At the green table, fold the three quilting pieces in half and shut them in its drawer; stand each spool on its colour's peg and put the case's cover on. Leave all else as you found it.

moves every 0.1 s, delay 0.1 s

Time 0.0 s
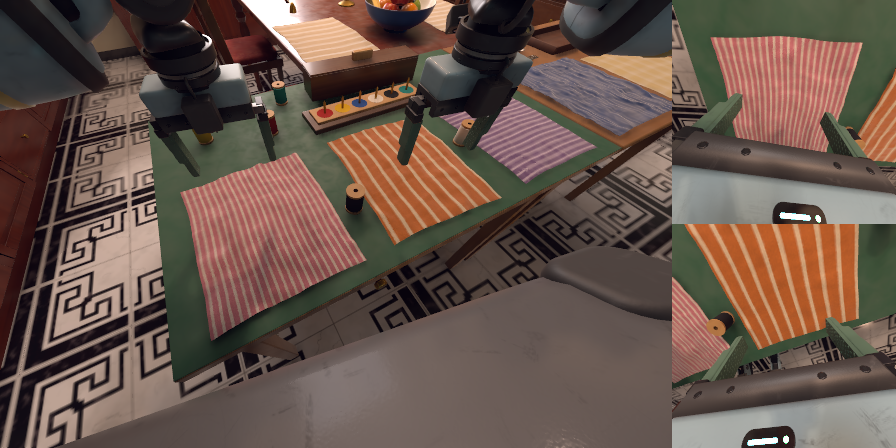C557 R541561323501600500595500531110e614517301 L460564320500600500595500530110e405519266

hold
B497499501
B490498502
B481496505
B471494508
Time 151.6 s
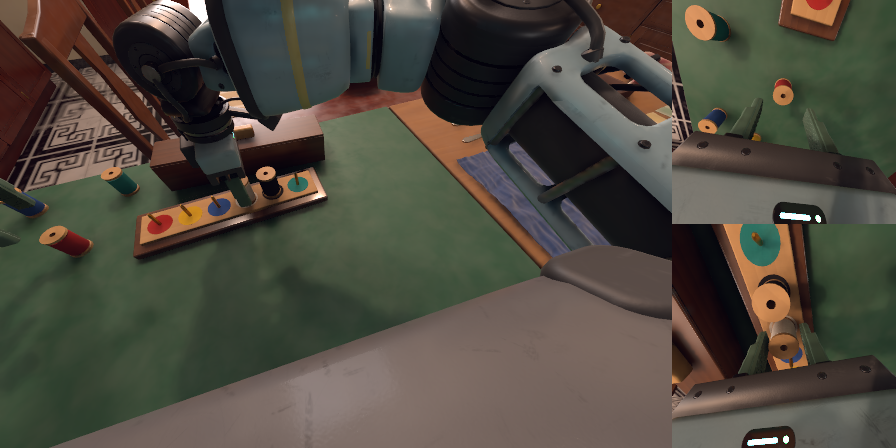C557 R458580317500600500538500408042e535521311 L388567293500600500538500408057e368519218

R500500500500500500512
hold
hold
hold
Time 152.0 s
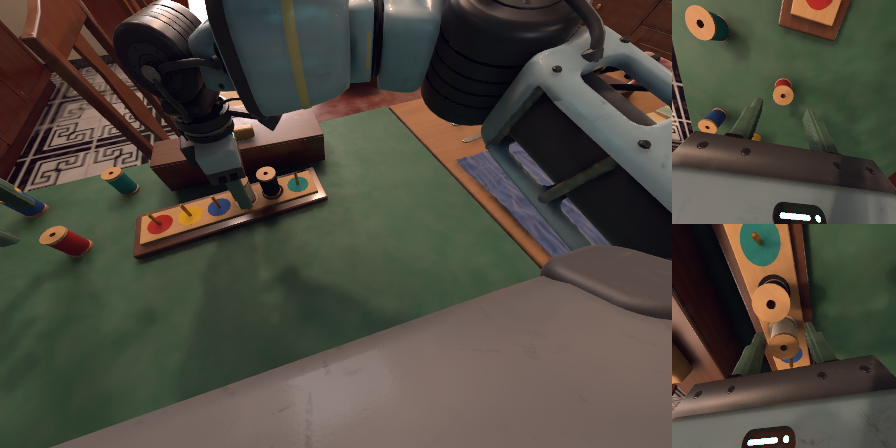C557 R458580317500600500538500408054e535521311 L388567293500600500538500408057e368519218

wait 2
R500499500
R500497500
R500493500
R500488500
R500484500
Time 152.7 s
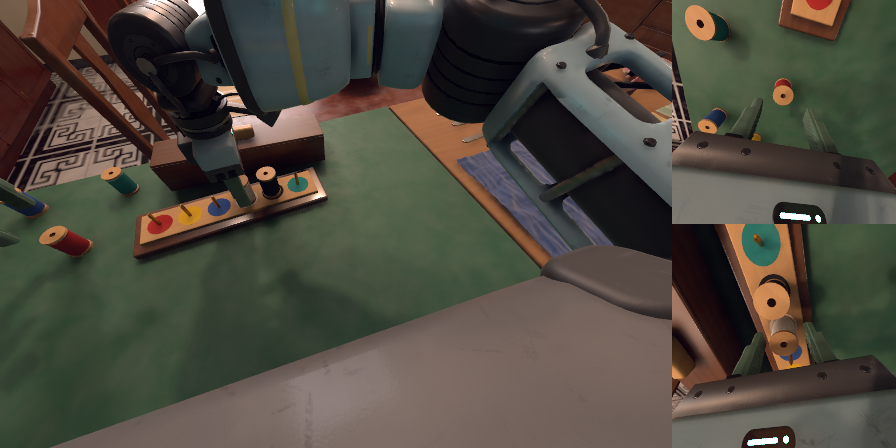C557 R458578317500600500538500408054e535521310 L388567293500600500538500408057e368519218

R500480500
R502477500
R505477500
R512481500500500500503
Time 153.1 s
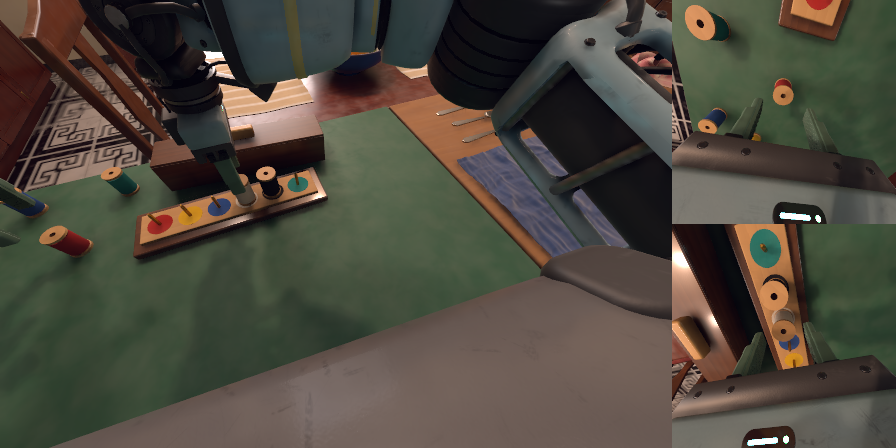C557 R459570317500600500538500408054e535517310 L388567293500600500538500408057e368519218

R522486500
R533492501
R541495502
R545497501500500500500
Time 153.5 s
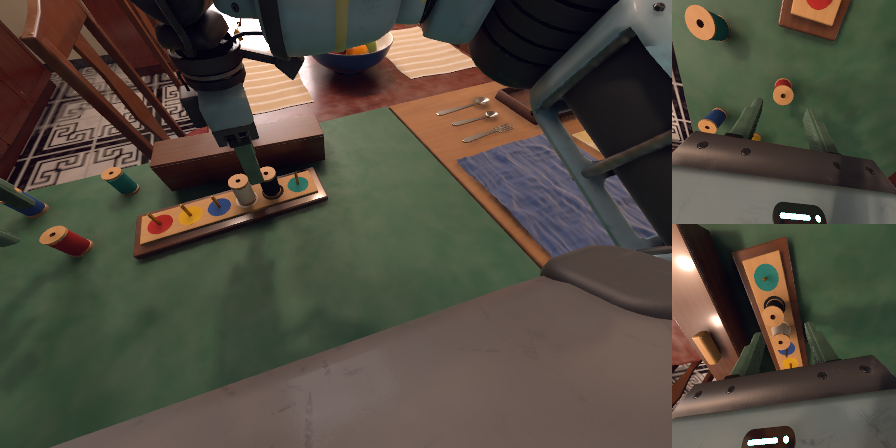C557 R470564318500600500538500408057e544513312 L388567293500600500538500408057e368519218

R545498501e546496505
R545499501e545496502 L500501500
R545499501 L500502500
R545498501 L500505501
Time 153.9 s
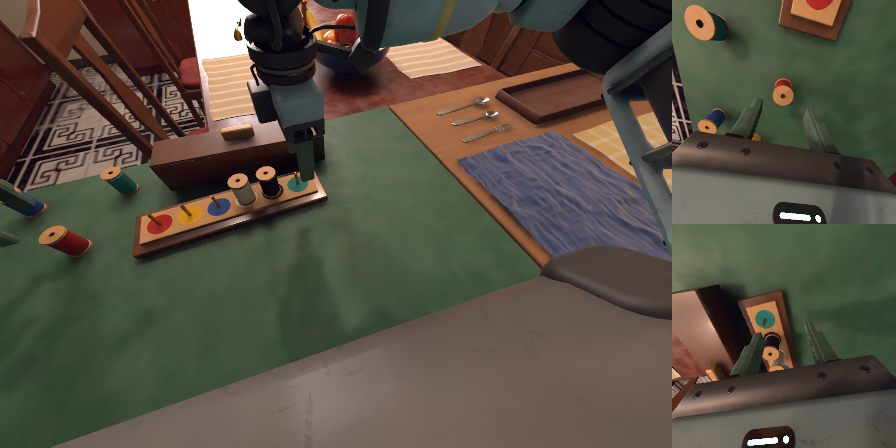C557 R490563318500600500539500408057e564511314 L388567293500600500538500408057e368519218

R545498501 L501509501
R546498501500500500503 L501513501
R545498501e544501490 L501517501
R546498501 L501519501500500500496
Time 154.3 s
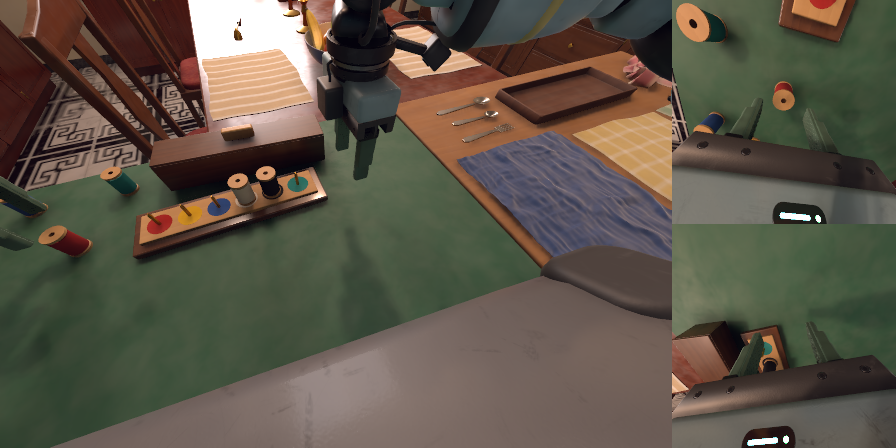C557 R509562319499600500539501408060e584513313 L389571293500600500538500408057e368521219

R546498500 L501520501
R544499501 L500520500
R541499501 L500518500
R534499501 L500515500500500500497
